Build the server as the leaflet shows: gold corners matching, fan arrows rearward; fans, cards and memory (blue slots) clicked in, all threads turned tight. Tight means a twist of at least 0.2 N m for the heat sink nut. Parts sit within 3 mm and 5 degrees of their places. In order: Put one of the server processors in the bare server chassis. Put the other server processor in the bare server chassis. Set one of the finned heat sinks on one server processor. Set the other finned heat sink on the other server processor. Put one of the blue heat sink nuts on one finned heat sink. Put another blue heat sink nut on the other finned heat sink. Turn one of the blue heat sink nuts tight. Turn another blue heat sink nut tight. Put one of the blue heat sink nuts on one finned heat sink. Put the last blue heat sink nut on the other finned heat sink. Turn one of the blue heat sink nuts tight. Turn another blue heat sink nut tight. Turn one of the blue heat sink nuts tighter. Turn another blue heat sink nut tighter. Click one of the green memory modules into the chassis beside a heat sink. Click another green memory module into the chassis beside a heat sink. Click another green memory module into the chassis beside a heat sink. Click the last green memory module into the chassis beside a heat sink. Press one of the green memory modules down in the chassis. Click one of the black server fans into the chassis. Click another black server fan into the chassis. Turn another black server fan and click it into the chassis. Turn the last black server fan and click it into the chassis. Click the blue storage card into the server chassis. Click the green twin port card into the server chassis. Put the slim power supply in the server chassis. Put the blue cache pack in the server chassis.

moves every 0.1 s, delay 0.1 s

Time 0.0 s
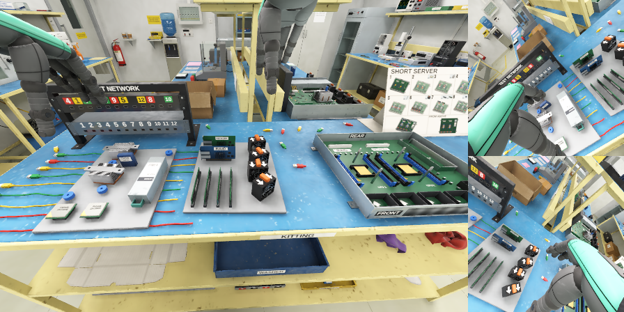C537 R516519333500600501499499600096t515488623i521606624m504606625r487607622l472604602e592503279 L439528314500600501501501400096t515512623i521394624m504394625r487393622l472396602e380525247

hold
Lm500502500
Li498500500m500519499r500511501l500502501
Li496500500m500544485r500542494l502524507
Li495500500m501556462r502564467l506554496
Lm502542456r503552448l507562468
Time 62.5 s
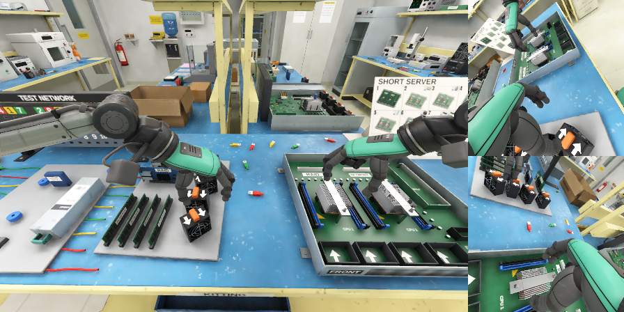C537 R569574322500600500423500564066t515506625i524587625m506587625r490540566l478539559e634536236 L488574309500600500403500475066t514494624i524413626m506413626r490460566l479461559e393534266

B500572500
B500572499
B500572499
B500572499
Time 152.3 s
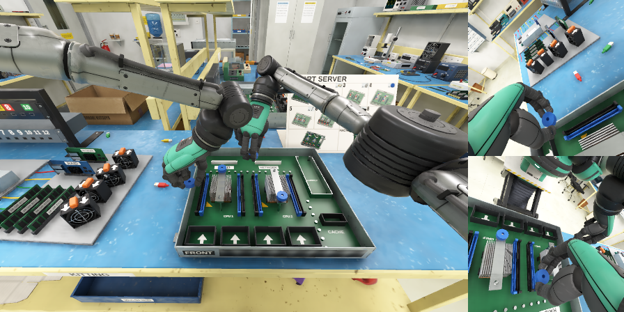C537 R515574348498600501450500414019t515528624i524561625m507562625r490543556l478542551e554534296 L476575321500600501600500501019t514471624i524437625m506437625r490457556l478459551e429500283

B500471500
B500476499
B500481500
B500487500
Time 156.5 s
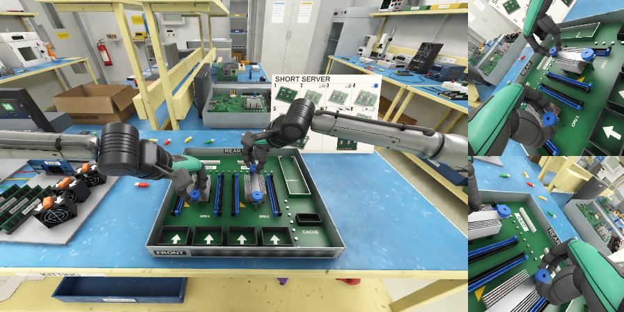C537 R517586348500600501456499590018t515529624i524562624m505562625r490543556l478542551e602536282 L477586321501600499444500417018t515470624i523436626m506438625r490457556l478459551e392511262

R500500498501537499500 L501498501501537499500e490536503
R500500498500537499500e486498510 L500499500501537499500e494537506
R500500498500542500500 L500499500501541500500e501538512
R501500498500548500500 L500500499501547500500e510535520
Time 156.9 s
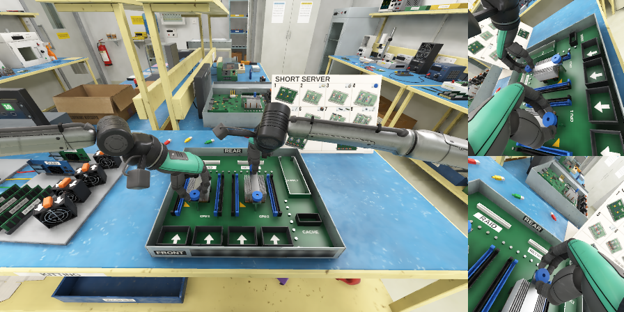C537 R517586348500600501508499600017t515530624i525562624m505562624r490543556l478542551e594535286 L478586321501600500410501457018t515470624i523437626m506438625r490457556l478459551e389523262

R500500499500553499500 L500501499500553500500
R500502499499557499500e449499517 L498502499500557500500
R500502499499549499500t500514496i497491498m501492497e454490512 L498502500500549500500
R500501499500527499500t500516495i497490497m501491496 L499502500500528500500
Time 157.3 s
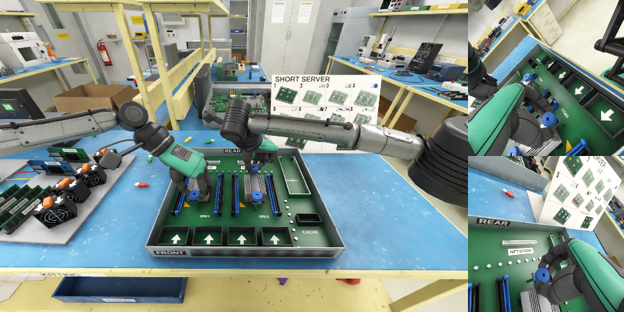C537 R517586348499600501573500569017t517530624i525562624m505561624r490543556l478542551e577535293 L477585321501600501404501528018t514470624i523437626m506437625r490457556l478459551e395533272

Rm500491497
Rm500491496
hold
R500501500499495500500t500509498i499495499m500495498e503493499 L500501499500494501500t501490498i499507498m500504499
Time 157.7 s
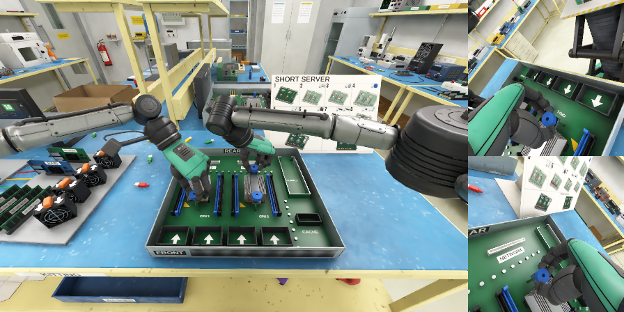C537 R517586348500600502587499549017t516529624i524562625m505561624r490543556l478542551e570533295 L477586321502600501414501550018t513470624i523437626m506437625r490457556l478459551e399534277

R499500500499484500500t500501500i500499500m500499500e511485497 L502500499500483501500t500499500i500501500m500501500
R499500501500469500500t500499500i500501500m500501500 L503499499500469500500t500501500i500499500m500499500
R499500500500453500500t500499500i500502500m500502500 L502499499499454500500t501500500i500498500m500498500
R499500500500446500500t500498500i500502500m500502500 L501498500499447500500t501500499i500497500m500497500e475490471
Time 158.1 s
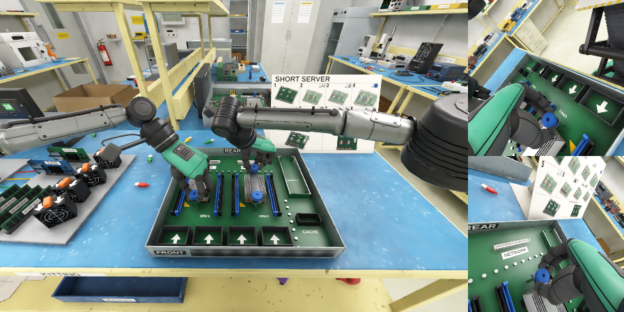C537 R517586348500600501574499567020t516528624i525563625m505562625r490543556l478542551e575529294 L478585321501600501404501529021t512473625i523437626m506437625r490457556l478459551e396534273

R500499500500448500500t500498500i500503500m500502500 L501498500500449499500t501501499i500497500m500497500
R500499500500453500500t500496500i500504500m500503500 L501497500500453499500t502503500i500495500m500496500r500501502l500501502
R500498501500455501500i500503500e532502482 L500498500500455499500t503503500r500502506l500501503e492487488
R500499501500456501500t500498500i500502500m501503500r500498502l500499501 L500499500499457499500t503503500m500497500r500501505
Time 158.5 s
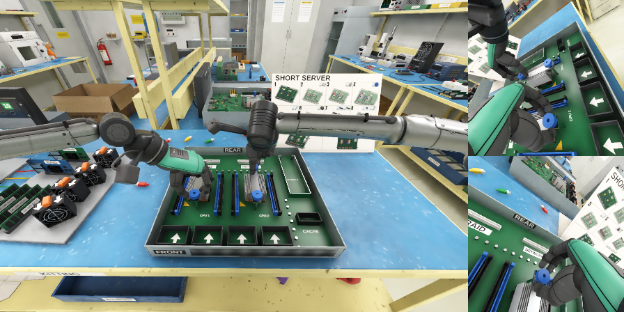C538 R517585348501600501511499599025t516525624i525566625m505565625r490543556l478542551e592529287 L478585321501600500409501459027t513475624i523433626m506433625r490457556l478459552e388529263

R500498501500457501500i499502500m501502500r500497504l501498505 L500499500499457500500t501501500i501499500r500501503l501501505
R500500501500456501500t499500500m501502500r500498506l500499503 L500500499499456500500r500500502
R500498501500454501500l501498505 L500500500500454500500t500499500r500500502l501501504
R500499501500454501500r500500503l500499504 L500501500499453500500m501500500r500500502
